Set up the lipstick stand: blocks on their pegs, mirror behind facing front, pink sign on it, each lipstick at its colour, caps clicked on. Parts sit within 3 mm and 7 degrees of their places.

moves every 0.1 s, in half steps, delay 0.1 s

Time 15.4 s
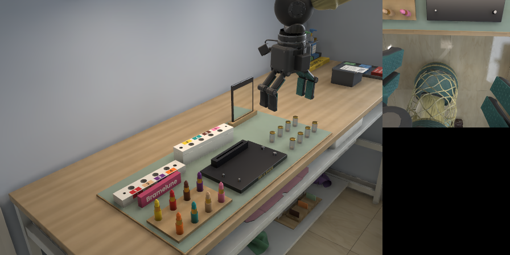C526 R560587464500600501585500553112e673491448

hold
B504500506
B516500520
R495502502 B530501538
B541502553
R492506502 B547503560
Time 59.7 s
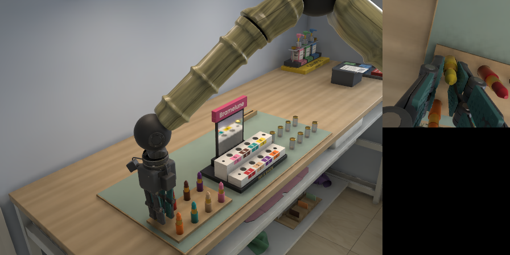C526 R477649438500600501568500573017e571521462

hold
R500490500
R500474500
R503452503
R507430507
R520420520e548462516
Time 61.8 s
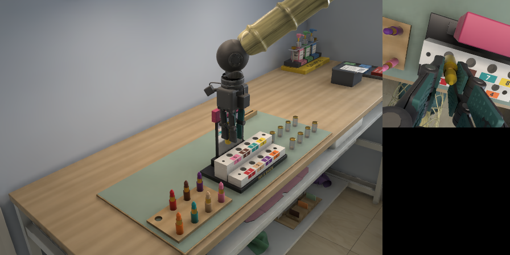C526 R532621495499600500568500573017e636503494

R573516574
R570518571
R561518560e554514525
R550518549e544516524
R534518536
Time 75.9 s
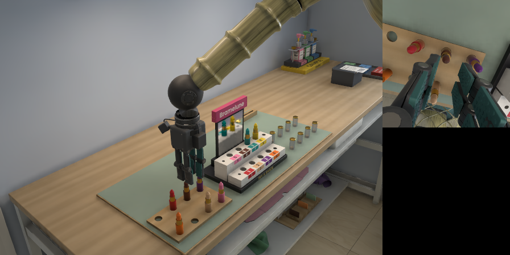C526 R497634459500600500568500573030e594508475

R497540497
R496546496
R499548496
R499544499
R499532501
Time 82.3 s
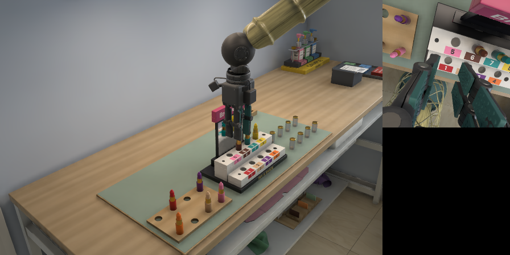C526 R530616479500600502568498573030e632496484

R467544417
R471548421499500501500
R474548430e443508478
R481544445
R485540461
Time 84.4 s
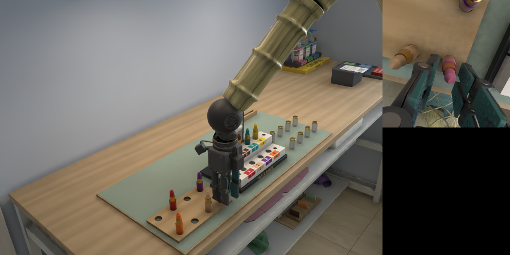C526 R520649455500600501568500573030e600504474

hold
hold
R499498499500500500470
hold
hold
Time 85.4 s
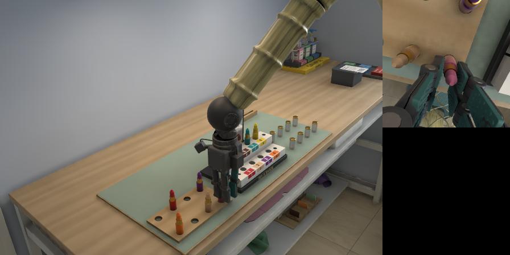C526 R520645456500600501568500573017e603502474

R509434534
R513434552e565488533
R518444571
R522456583
R521470585
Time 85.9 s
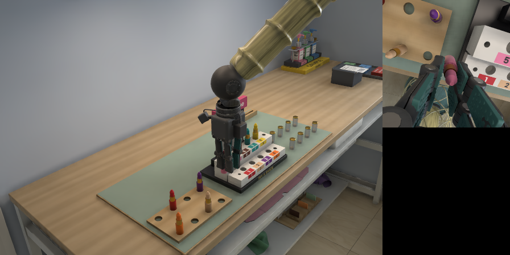C526 R524629471499600500568500573017e620499482

R519482580e543510539
R518494573
R516504561
R510510541
R504512521
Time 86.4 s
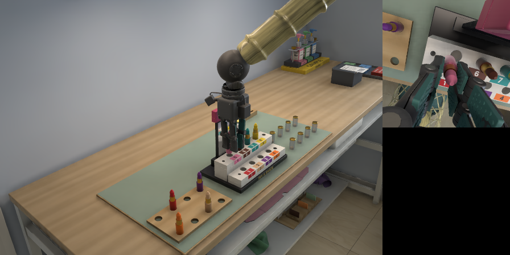C526 R529628489500600500568500573017e628502491

R502510510
R501506504
hold
hold
hold
hold
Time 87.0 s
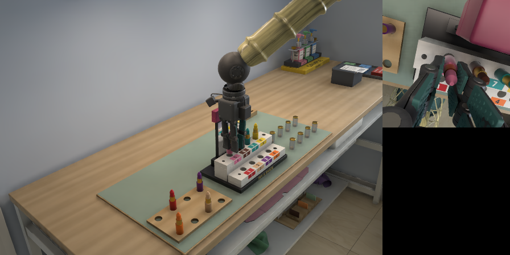C526 R529629490500600501568500573017e627503491

R499504499500500497500
R499510499500500494500
R497520500
R500524500
R500522500
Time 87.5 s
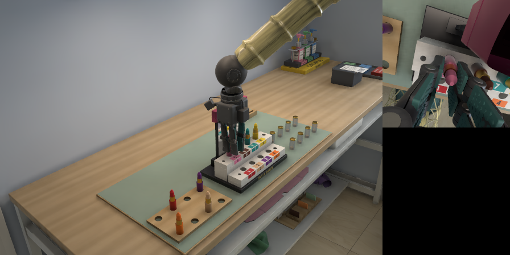C526 R529633490503600500568498573017e624504491

R500516500e493508504
R499508499e496506504
Re499502501
hold
hold
R501502499500500500512
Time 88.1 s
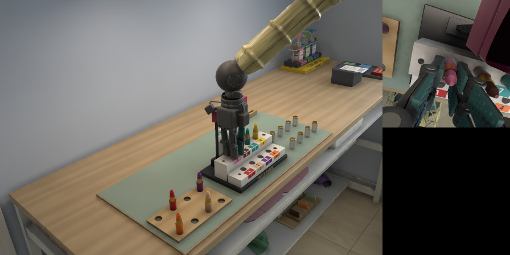C526 R529635490502600501568498573017e623505492

hold
R499502499
hold
R499490499
R500474500
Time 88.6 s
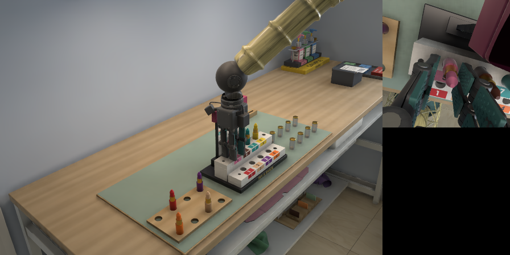C526 R529635490502600501568498573030e623505491

R500452500
R500432497e531482491
R494428489e528482488
R488434477e515480481
R477450458e495482473
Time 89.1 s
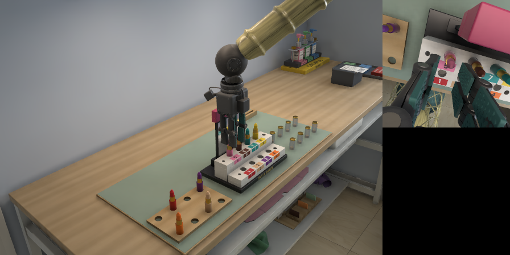C526 R528620489502600501568498573030e630500488

R464462437e476484465
R455480420e460488461
R450496411e447490460
R450510409499500501500e440494458
R448516410e439498457
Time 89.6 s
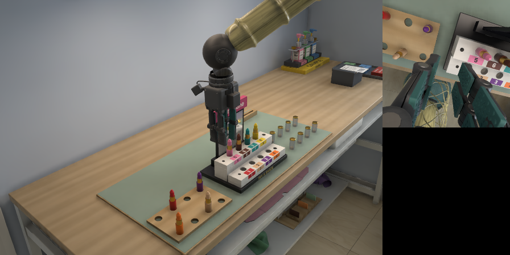C526 R517614470502600501568498573030e618497477

R450522411500500503500e437504455
R451528410e436508457
R452532411
R451536413499500501500
R454538418
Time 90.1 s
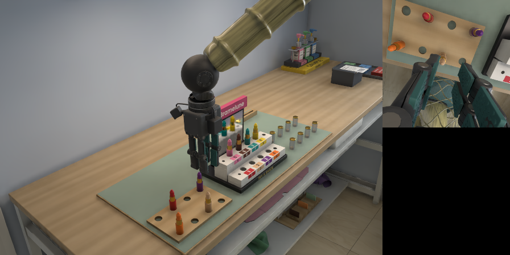C526 R504621446501600501568498573030e600499464

R458540423
R464538434497500503500e447520468
R470534448e457520478
R480528463e469516483
R488524477e479512487
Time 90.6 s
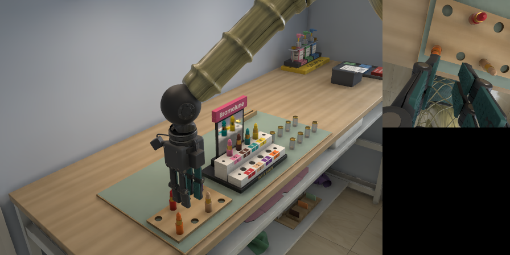C526 R494631428500600500568500573030e587503455

R494514489e489506494
Re496502499
R500500500
hold
hold
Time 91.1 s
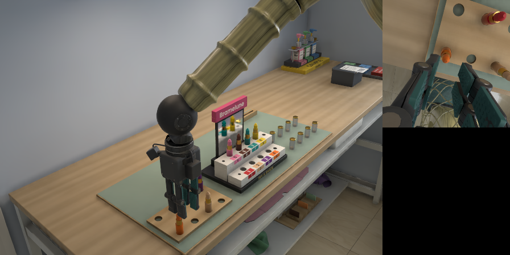C526 R493634426500600500568500573030e585504454

R499512499
R497526497
R497540494e479516496
R497546494e476520496
R499548496e475520497
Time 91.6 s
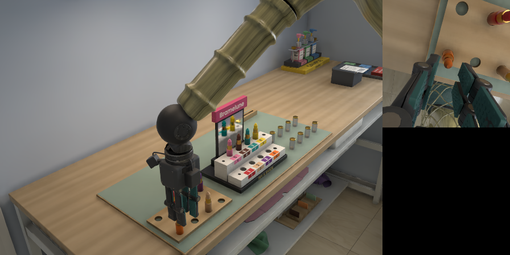C526 R492641425500600500568500573030e581508453

R499544499e477518497
R500534500e483514497
R500522500e489510497
R500510500e496504499
hold
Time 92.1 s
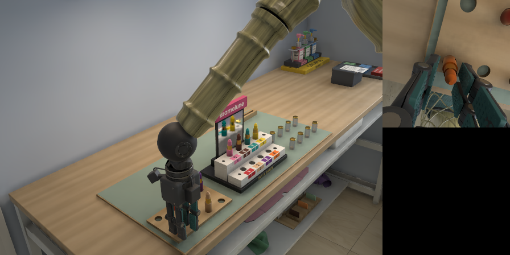C526 R492649425500600500568500573030e577511453

hold
hold
R500498500501500501470
hold
R501500499
hold
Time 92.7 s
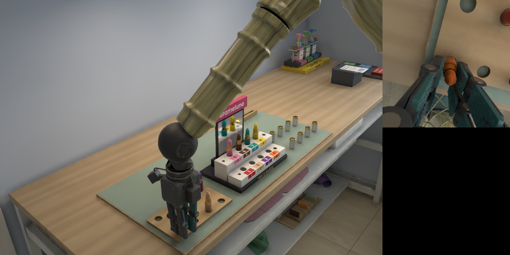C526 R492649425499600500568500573017e577511452

R501492501
R503476503
R507456510e527482515
R517440520
R531434536
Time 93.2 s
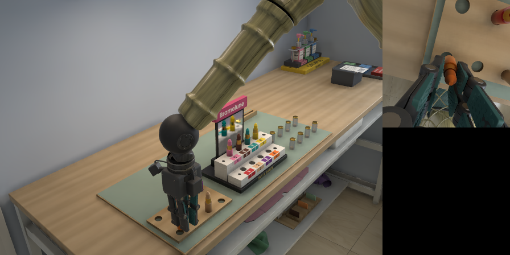C526 R494641427499600500568500573017e582506454

R546438553
R556450566500500497500e571470547
R560462573e573476552
R563474576e573480549
R566482576e573484546
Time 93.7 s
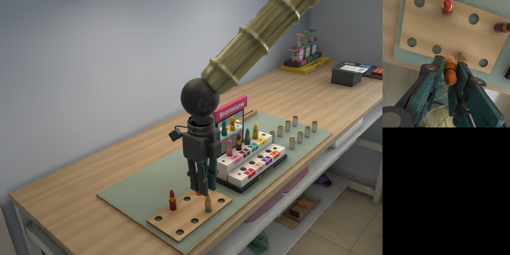C526 R508629444499600500568500573017e602498466

R566486576e571486545
R567490577e570488543
R567498577e567492543
R566500579e568498542
R566502579e567500540
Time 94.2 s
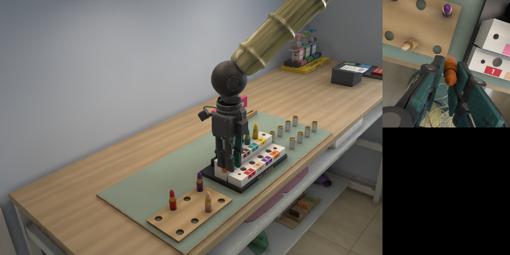C526 R526627465499600500568500573017e621496478

R567506577e567502540
R566508579e567504537
R564510577e564508535
R566512576e564510535
R566516576e563510533
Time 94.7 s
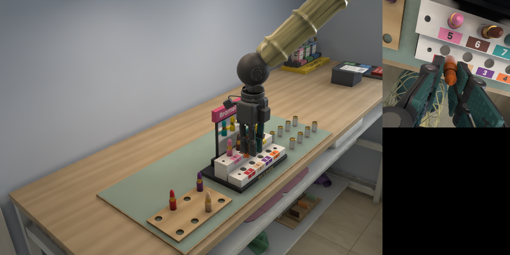C526 R544629486500600500568500573017e640498489

R563518573e558514532
R559518569
R552518559
R542518549
R530518535
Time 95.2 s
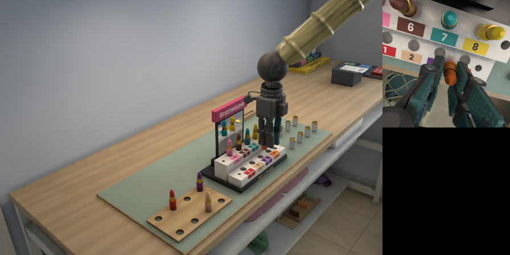C526 R559634504500600500568500573017e653502497

R517516522e511510514
R507512510
R503504503
hold
hold
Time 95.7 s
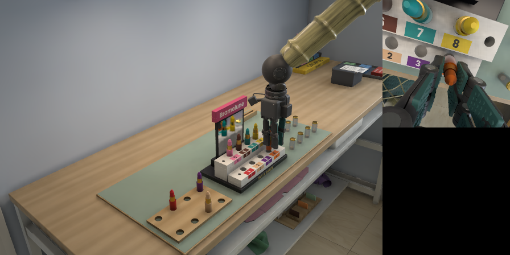C526 R562636507500600501568500573017e655504499

hold
R499506501
R497514500499500499500
R499520499
R499524499
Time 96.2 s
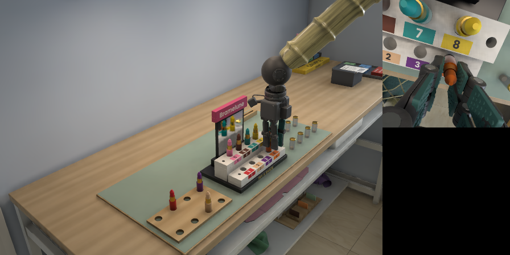C526 R562639507501600500568500573017e653504499

R501520499
R500516500
hold
hold
R499502499500500500512
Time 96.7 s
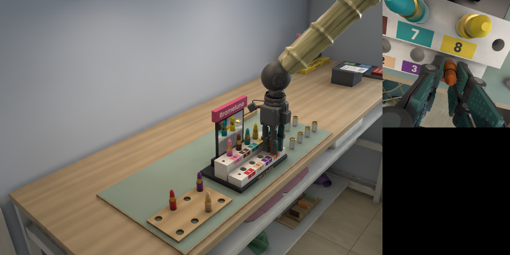C526 R562642507501600500568500573017e651505500

hold
hold
hold
R500496500
R500482500
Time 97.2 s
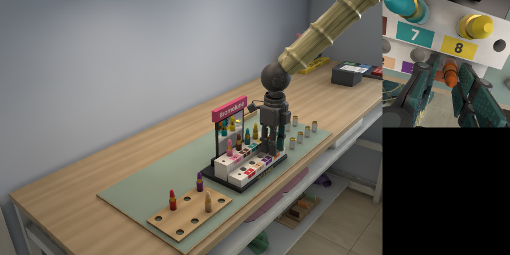C526 R562642507501600500568500573030e651505500

R499462499e524492493
R499434496e535486487
R493416493e537480480
R479414485e521478476
R462424474e498480473
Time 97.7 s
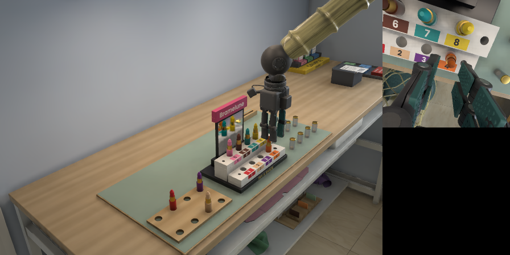C526 R560625505500600500568500573030e658501496

R440440461e467480473
R425456451e443484472
R415478444e425488474
R410496440e413496477
R409510439e408500477
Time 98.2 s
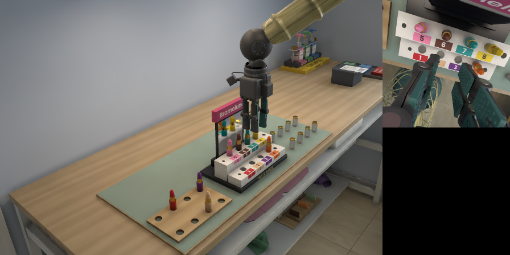C526 R540615492501600500568499573030e643497488

R410518440e405506477
R410528440500500503500e405512477
R413536443e405516477
R419542446e409522478
R426546450e416524480
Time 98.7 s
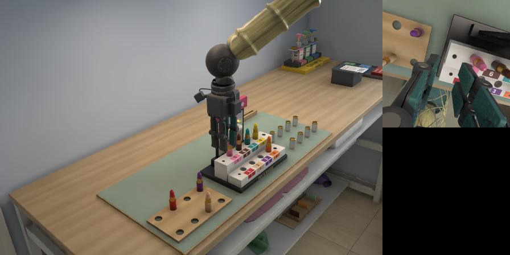C526 R517623477501600500568499573030e617500481

R443546461e429524484
R457542472e445520488
R474532483e463516495
R487524490e480512497
R496512496e493506501
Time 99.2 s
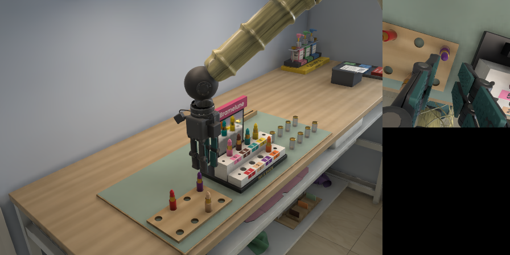C526 R506633470500600500568500573030e603505478

hold
hold
hold
R500514500
R499526499
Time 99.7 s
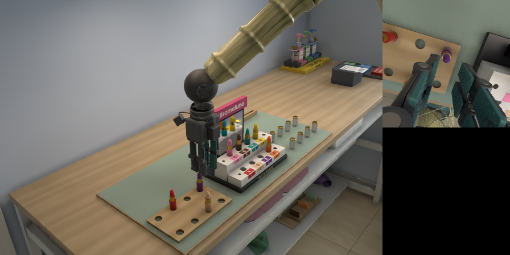C526 R506634470500600500568500573030e602506479

R496540496
R494546494
R497548497
R500544500
R500534500e484514504
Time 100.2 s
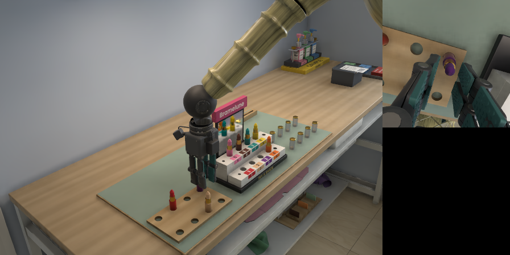C526 R505646469500600500568500573030e596510478

R500522497e490510504
Re497504503
R500502500
hold
hold
R500500500500500500470
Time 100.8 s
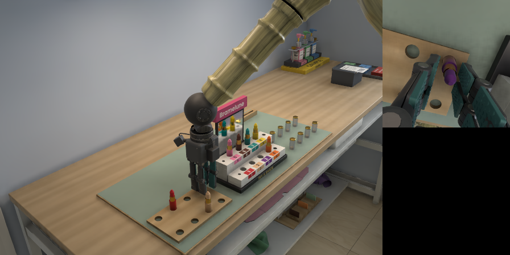C526 R505649469500600500568500573030e594512479

hold
hold
hold
R500496500
R500484500
